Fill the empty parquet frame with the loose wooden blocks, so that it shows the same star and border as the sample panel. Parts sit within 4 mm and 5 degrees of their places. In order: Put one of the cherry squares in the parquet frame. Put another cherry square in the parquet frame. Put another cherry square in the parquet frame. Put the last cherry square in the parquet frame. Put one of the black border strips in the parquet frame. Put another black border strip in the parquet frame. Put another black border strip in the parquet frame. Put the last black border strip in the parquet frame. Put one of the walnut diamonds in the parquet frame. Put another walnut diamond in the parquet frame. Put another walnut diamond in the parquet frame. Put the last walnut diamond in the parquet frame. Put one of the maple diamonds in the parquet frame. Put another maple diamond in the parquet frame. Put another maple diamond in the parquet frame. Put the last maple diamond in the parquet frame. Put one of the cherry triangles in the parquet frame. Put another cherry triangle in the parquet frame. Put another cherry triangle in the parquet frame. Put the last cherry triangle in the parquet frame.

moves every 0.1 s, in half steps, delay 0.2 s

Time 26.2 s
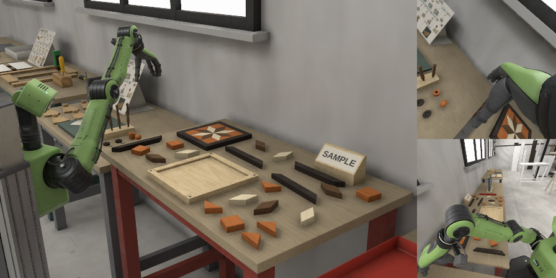C520 R428610762500600500554500584096t515488623i521606624m504606625r487607622e399606686

hold
R500498500
R500492500e500494500
R500486500e500486500
R500480500e500478500
R500474500e500472500
R500466500e500466500
R500460500e500462500
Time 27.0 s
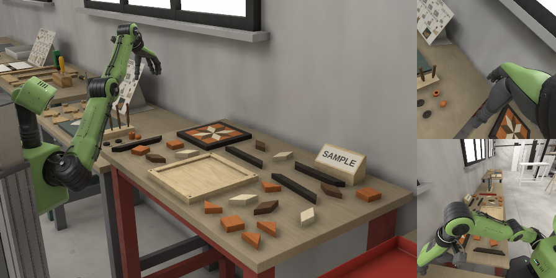C520 R428606762500600500554500584096t515488623i521606624m504606625r487607622e400602686

R500456502e500460502
R500450502e500458502
R500446502e500456500
R500446500e500454498
R500448502e500454498
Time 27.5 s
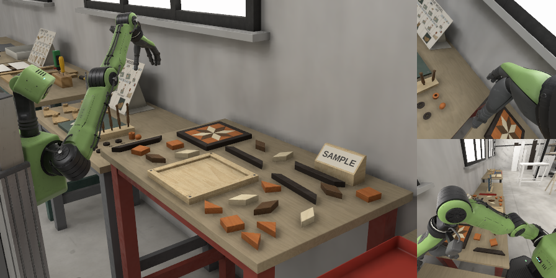C520 R428594762500600501554499584096t515488623i521606624m504606625r487607622e400591686

R500454502e500456500
R500454502e500456500
R500454502e500456500
R500454502e498454500
R500450502e498454498
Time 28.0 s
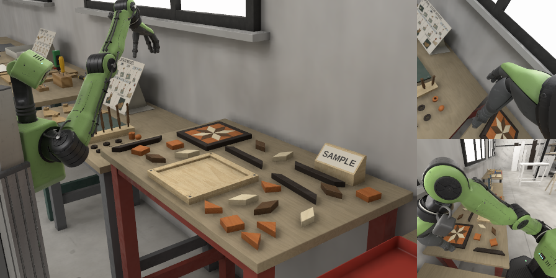C520 R428581761500600501554499584096t515488623i521606624m504606625r487607622e400578686

R500450502e500454498
R500454502e500456500
R502454502e500456500
R502452502e500454500
R500452502e500454498
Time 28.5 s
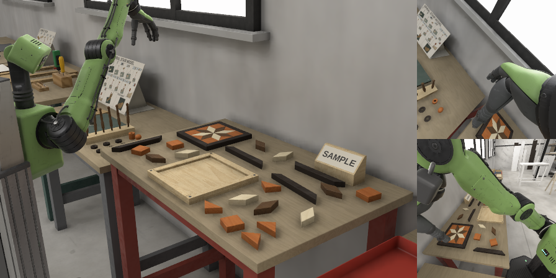C520 R428569761500600501554499584096t515488623i521606624m504606625r487607622e400566686

R500450502e498454500
R500454502e500456500
R500454502e500454500
R500452502e500454500
R500450502e500454498
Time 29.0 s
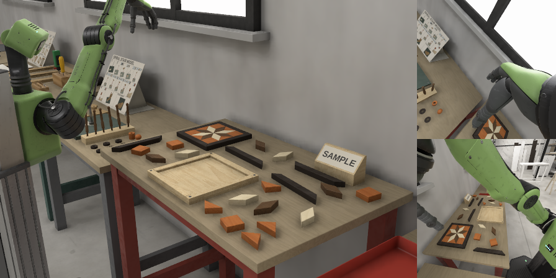C520 R428556761500600501554499584096t515488623i521606624m504606625r487607622e400553686

R500452502e500454500
R502452502e500454500
R502454502e500456500
R500454502e500456500
R500452502e498454500
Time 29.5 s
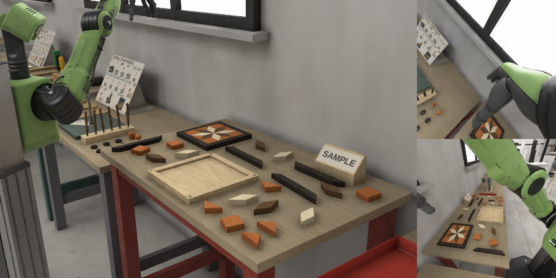C520 R428544761500600501554499584096t515488623i521606624m504606625r487607622e400541686

R500452502e498454498
R500452502e500454498
R500452502e500456500
R500452502e500456500
R500452502e500454498
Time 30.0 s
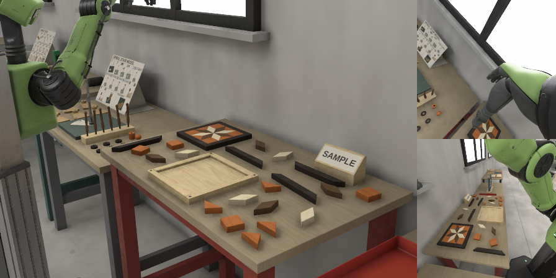C520 R428531761500600501554499584096t515488623i521606624m504606625r487607622e400528686

R500452502e500454498
R500452502e500454500
R502454502e500456500
R502458502e500456500
R500462502e498454498
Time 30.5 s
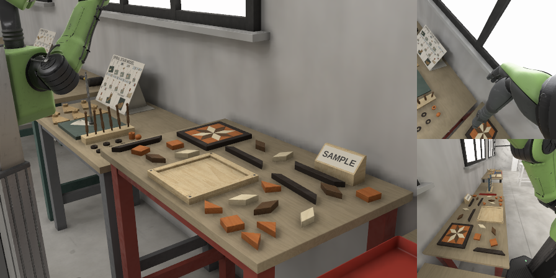C520 R428519761500600501554499584096t515488623i521606624m504606625r487607622e400516686

R500470502e498460498
R500476500e498472498
R500482500e500482500
R500488500e500490500
hold
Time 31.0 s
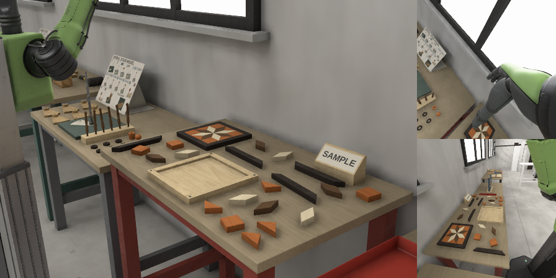C520 R428511762500600500554500584096t515488623i521606624m504606625r487607622e400507686

hold
R504514506498498502500
R508532514496496502500
R515562526496494506500
R517582532496494506500
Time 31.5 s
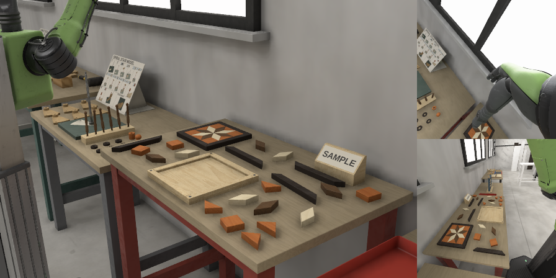C520 R428512762499600499553501585096t515488623i521606624m504606625r487607622e401510688

R519596531496492506500
R515594522498490504500
R510598512502492502500
R508598508504492502500
R506602502504492502500
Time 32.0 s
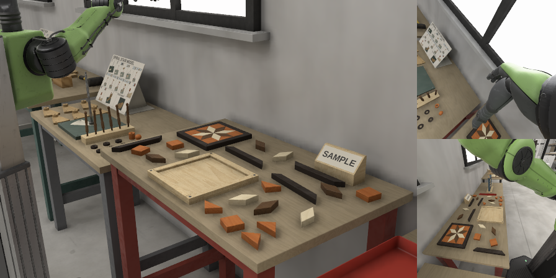C520 R433534770495600496547505588096t515488623i521606624m504606625r487607622e410540701

R504602498506492500500
R500604490508494500500
R496604484508494500500
R493602478506494500500
R491598472506494500500
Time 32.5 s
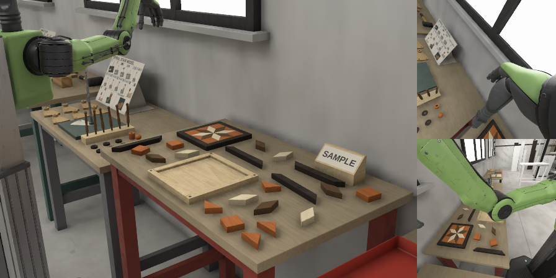C520 R434563769494600502541500591096t515488623i521606624m504606625r487607622e411574703

R489598466506496500500
R487598462504496500500
R485594458502496500500
R483592454502498500500
R481590452502498500500
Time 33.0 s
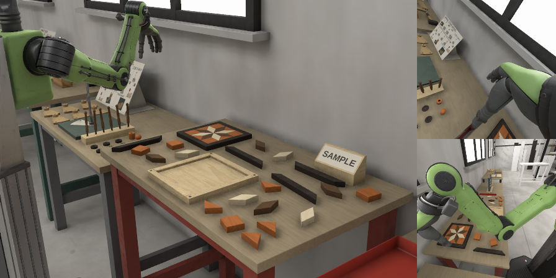C520 R431590760495600508537495593096t515488623i521606624m504606625r487607622e405603695

R479588449
R479586449500498498500
R481580452
R485562462
R489540474500500500500
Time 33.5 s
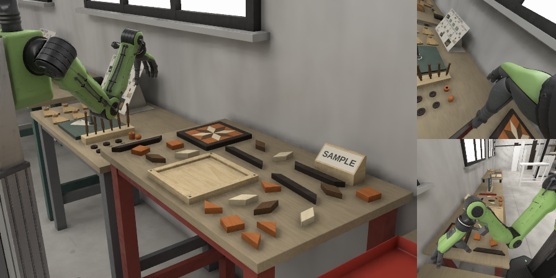C520 R426614747495599510535493593096t515488623i521606624m504606625r487607622e395625680

R494520486
hold
hold
hold
hold
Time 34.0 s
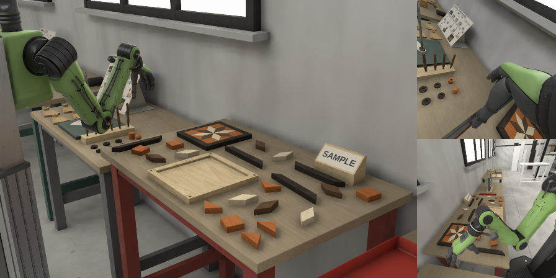C520 R424621742496599510535492593096t515488623i521606624m504606625r487607622e392629676

R500500500i501500500r500492501
Ri502500500m501500500r500462496
Rm502500500r502437471
Ri502500500m502500500r502446450
Rr503472454
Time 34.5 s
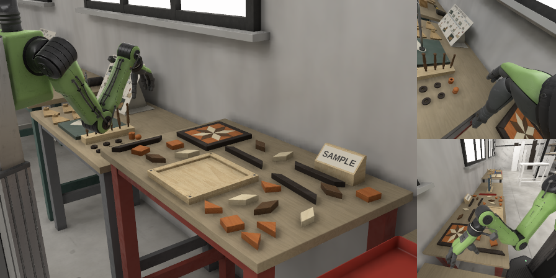C520 R424621742496599510535493593096t515488623i523605624m505606625r487567616e392629676

Rr501495472
Rr500500490
Rr500501495
R504504496500502500500t500508501i500489501m500492500
R512512488500506500500t500512501i500485501m500488500
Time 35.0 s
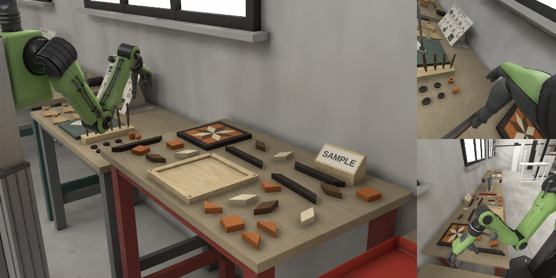C520 R424621742496599510535493593096t515488623i524605624m506606625r490540567e392629676

R527522473498512498500t500512501i500487500m500488500
R539534457496518498500t500512500i500496500m500488500
R549542445494524498500t500506500i500496500m500495500
R554546439494526498500t500505500m500495500
R556544439494528498500t500504500m500499500
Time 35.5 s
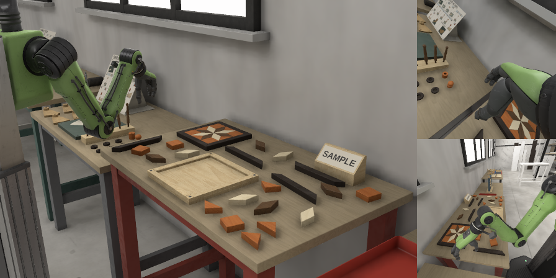C520 R432628733498600507547494588070t515504624i524590625m506590625r490540566e397634667

R556546437494528498500t500508500i500496500m500496500r500500498
R554546435494528498500t500501500i500499500m500499500r500499500
R554546435494528496500t500498500r500500501
R554544433494526496500i500502500r500500501
R554544433494526496500i500501500
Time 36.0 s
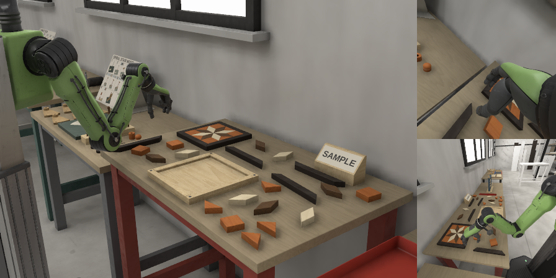C520 R447641717501600502568497573063t515509624i524586625m506587625r490540566e405640647

R552544435494526498500
R548546439494526498500
R537542451496522500500
R523536467498514500500
R512524482500508500500
